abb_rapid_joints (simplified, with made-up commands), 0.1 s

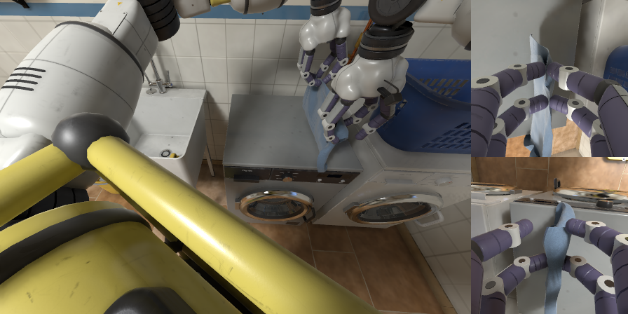R joints 118 12 -102 89 -71 93 128, 678 -44 1035, 11 -17 -98, -56 81 -20, 51, tips 30 -38 235, 29 38 235, -29 13 224, -29 -12 224. L joints 112 23 -98 72 -75 75 -7, 904 119 1086, 29 -23 -93, 51 -78 36, 0, tips 29 7 234, 29 -18 234, -29 -14 228, -29 12 229. Torso joints 537. Camera 134 42 1396, 52 34 -78, 55 -84 0
T_ROB_R: MoveAbsJ [118.2,12.2,-102.1,88.8,-71.1,92.8,128.2], v10, fine, tool0;
T_ROB_R: g_MoveTo 51.2;
T_ROB_R: Set_thumb [29.6,-38.4,234.7];
T_ROB_R: Set_index [29.5,38.4,234.7];
T_ROB_R: Set_middle [-29.5,13.3,224.5];
T_ROB_R: Set_ring [-29.5,-12.0,223.8];
T_ROB_L: MoveAbsJ [111.8,23.2,-97.7,72.1,-75.4,75.5,-6.5], v10, fine, tool0;
T_ROB_L: g_MoveTo 0.0;
T_ROB_L: Set_thumb [29.2,7.1,234.3];
T_ROB_L: Set_index [29.5,-17.8,234.4];
T_ROB_L: Set_middle [-29.5,-13.5,228.5];
T_ROB_L: Set_ring [-29.5,11.7,228.7];
Set_torso [537.3];

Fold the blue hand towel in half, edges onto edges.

T_ROB_R: MoveAbsJ [118.8,13.6,-101.6,87.1,-70.8,94.0,125.9], v200, fine, tool0;
T_ROB_R: g_MoveTo 51.9;
T_ROB_R: Set_index [29.5,38.7,234.8];
T_ROB_R: Set_middle [-29.5,1.4,219.1];
T_ROB_R: Set_ring [-29.5,-0.5,218.4];
T_ROB_L: MoveAbsJ [112.7,19.1,-97.4,66.4,-75.5,77.2,-8.1], v300, fine, tool0;
T_ROB_L: Set_thumb [29.2,-18.8,220.9];
T_ROB_L: Set_index [29.5,20.6,215.7];
T_ROB_L: Set_middle [-29.5,2.9,220.9];
T_ROB_L: Set_ring [-29.5,-7.1,219.7];
